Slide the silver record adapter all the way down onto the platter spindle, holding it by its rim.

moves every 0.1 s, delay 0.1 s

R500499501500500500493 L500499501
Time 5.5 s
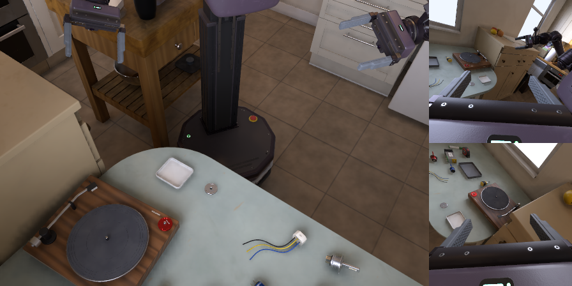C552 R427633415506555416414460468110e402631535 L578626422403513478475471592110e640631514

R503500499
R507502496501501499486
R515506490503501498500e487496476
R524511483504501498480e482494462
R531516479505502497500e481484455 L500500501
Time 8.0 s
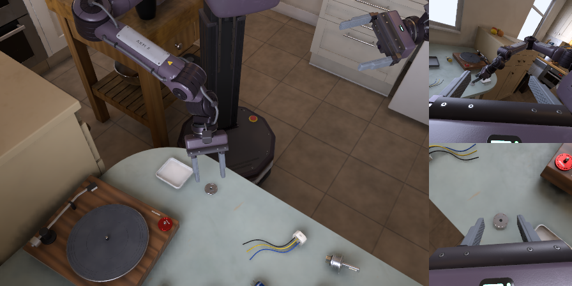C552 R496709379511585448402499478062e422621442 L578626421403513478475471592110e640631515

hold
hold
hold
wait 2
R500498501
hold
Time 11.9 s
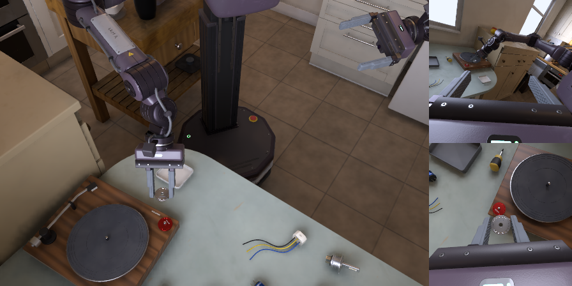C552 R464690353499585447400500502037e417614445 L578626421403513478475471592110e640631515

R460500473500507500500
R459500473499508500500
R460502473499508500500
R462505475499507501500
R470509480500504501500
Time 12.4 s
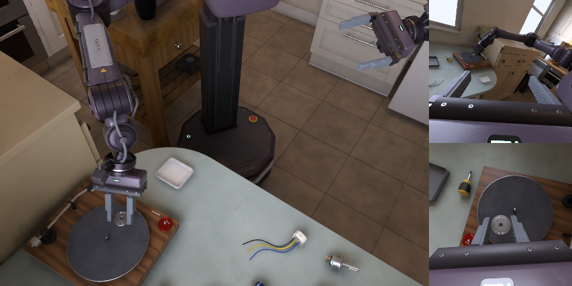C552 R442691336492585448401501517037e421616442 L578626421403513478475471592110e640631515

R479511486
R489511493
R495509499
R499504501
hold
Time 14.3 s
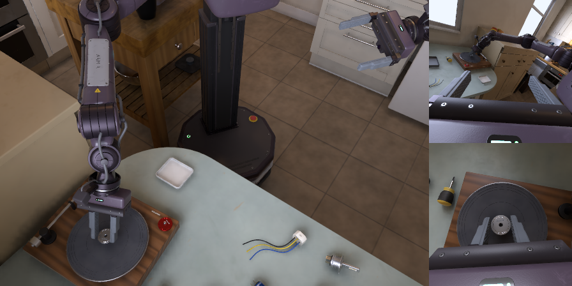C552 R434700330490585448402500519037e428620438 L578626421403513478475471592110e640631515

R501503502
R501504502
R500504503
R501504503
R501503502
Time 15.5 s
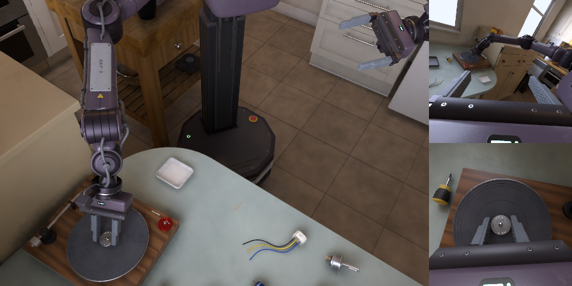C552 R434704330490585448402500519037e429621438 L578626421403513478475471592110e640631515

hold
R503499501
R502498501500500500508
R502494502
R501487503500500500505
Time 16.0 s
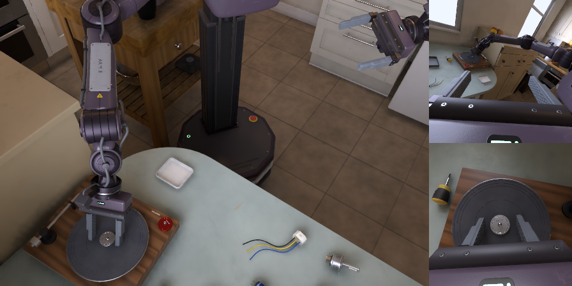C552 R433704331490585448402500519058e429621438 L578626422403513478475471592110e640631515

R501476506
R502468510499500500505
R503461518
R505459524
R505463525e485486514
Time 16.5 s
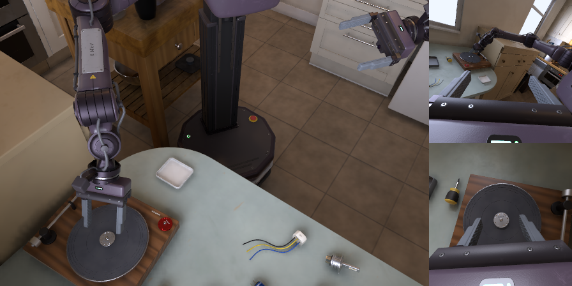C552 R435690335490584447402500519070e421616442 L578626421403513478475471592110e640631515

R505471523
R504481517
R503489511
R502495506
hold
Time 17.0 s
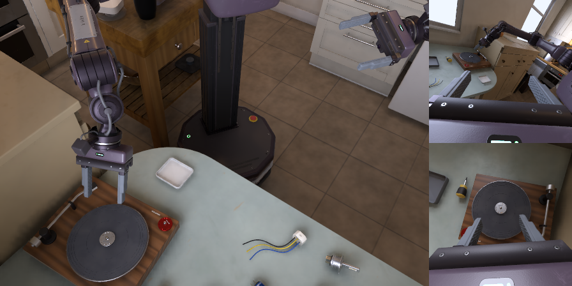C552 R437676345490584447402500519070e413611449 L578626422403513478475471592110e640631515

hold
hold
R500498502
hold
hold
hold
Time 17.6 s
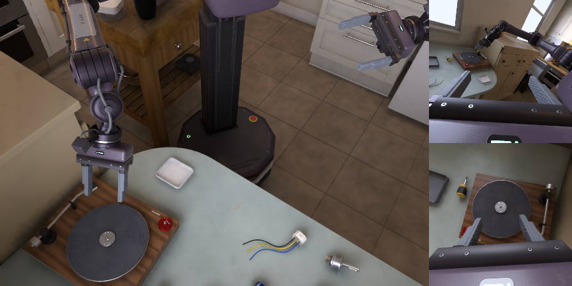C552 R437676345490585448402500519070e413611450 L578626421403513478475471592110e640631515

hold
hold
hold
hold
hold
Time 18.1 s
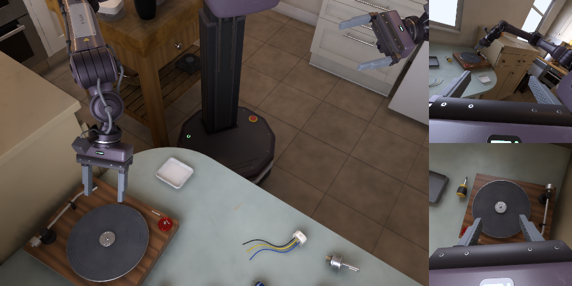C552 R437676345490585448402500519070e413611450 L578626421403513478475471592110e640631515

done
